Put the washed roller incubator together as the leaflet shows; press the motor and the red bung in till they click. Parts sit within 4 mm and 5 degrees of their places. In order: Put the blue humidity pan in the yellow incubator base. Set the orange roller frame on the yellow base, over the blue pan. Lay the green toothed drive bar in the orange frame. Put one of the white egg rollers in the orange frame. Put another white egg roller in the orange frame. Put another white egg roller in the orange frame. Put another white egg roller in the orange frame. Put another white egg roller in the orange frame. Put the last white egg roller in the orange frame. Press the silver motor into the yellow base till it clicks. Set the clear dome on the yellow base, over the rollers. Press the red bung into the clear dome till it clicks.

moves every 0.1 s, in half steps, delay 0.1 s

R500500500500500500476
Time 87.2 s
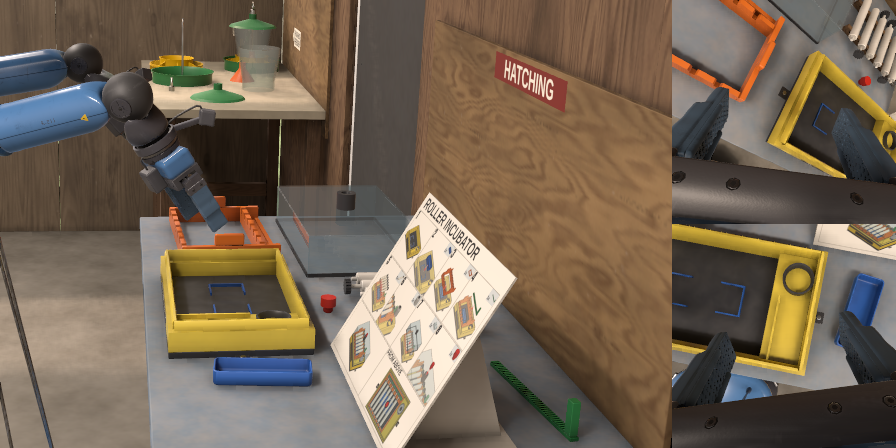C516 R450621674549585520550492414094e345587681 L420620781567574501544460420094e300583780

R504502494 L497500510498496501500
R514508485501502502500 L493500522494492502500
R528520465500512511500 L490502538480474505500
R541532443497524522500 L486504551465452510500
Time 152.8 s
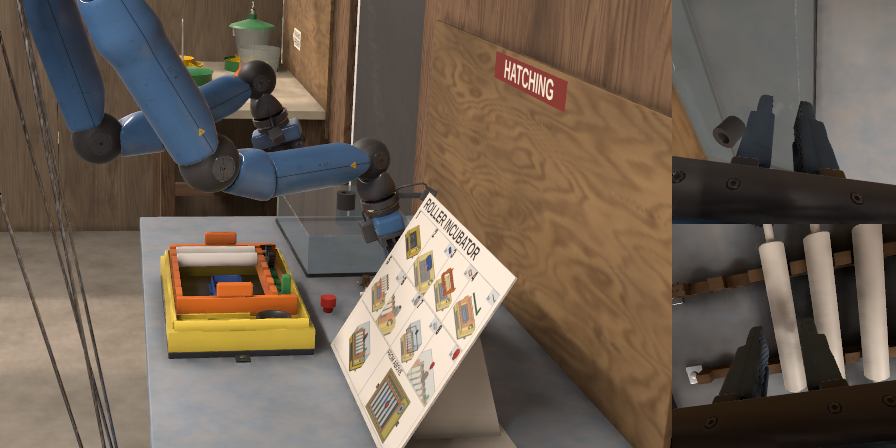C516 R533662733530595505517500401031e450599684 L483636792536593511407535508021e390608763

R511538502
R511532502
R507520502500500500484
R503508501
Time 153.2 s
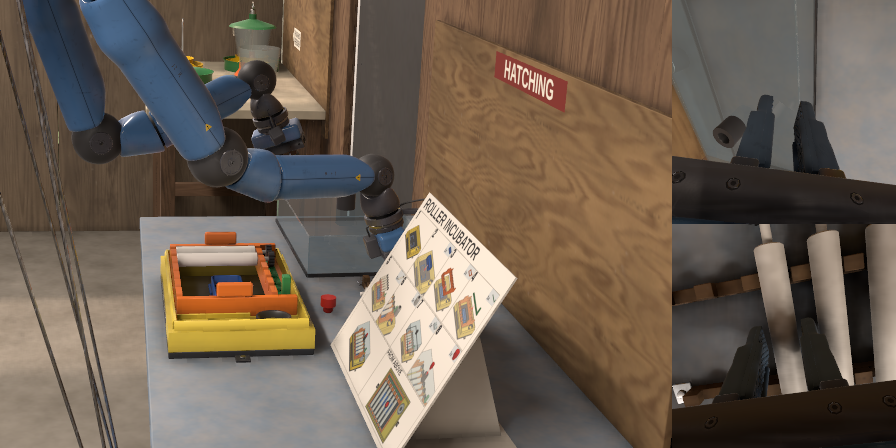C516 R536669733530595505517500401031e453597686 L483636792536593511407535508021e390608763

R500502500
hold
hold
hold
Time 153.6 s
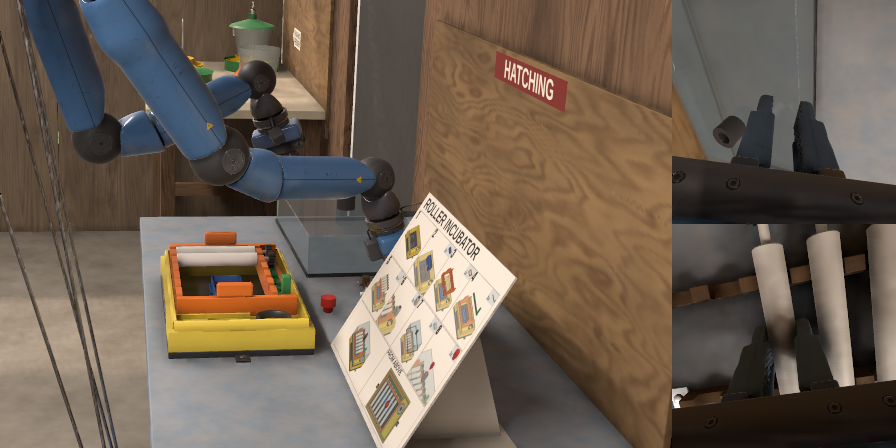C516 R536670733530595505517500401022e453597686 L483636792536593511407535508021e390608763

R500498500
R500490500
R500478500500500500504
R498458501
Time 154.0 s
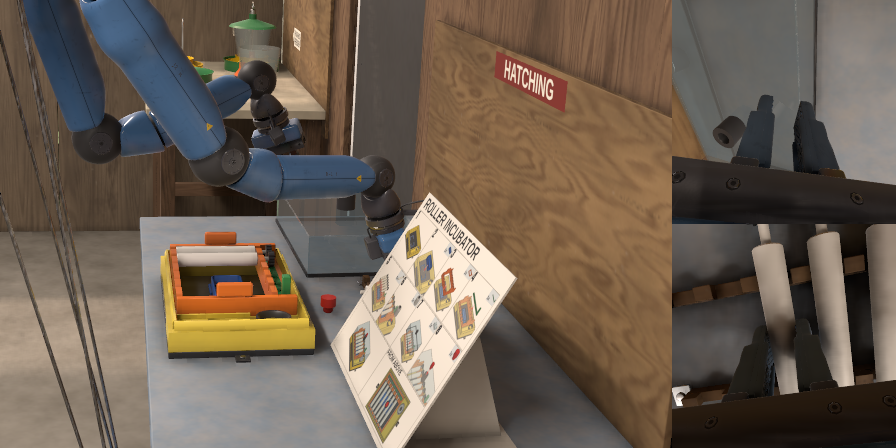C516 R536668733530595505517500401022e453597686 L483636792536593511407535508021e390608763

R494440500
R468426499503500501500
R437424497505500502500
R407438495507500502500
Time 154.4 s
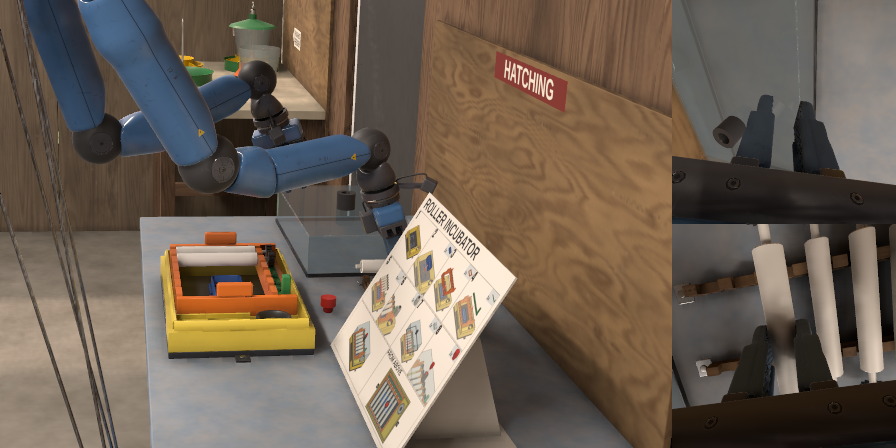C516 R529652733530595507517502402022e446601682 L483636792536593511407535508021e390608763

R387458493509500501500
R378476492510500503500
R375486493510500503500
R375494495511500502500
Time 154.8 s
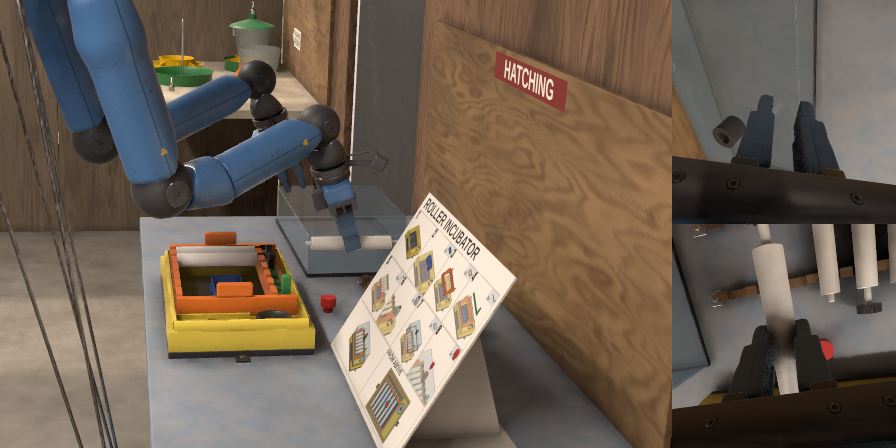C516 R503645731529595514517509402022e428609672 L483636792536593511407535508021e390608763

R375500495511500502500
R375502493512500504500
R375502493512500504500
R375504493510500503500
